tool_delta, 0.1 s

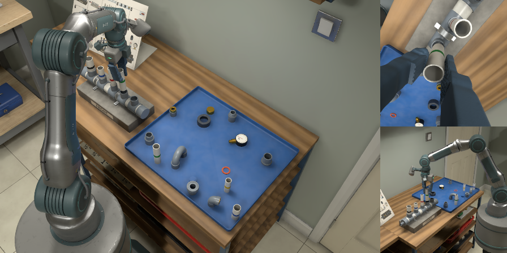R -252 996 1069, 1 100 0, 35 0 94, 24. Base. Camera 1209, 1 78 63, 100 -1 0

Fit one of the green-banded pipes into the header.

R500500502500500500476 B500500500
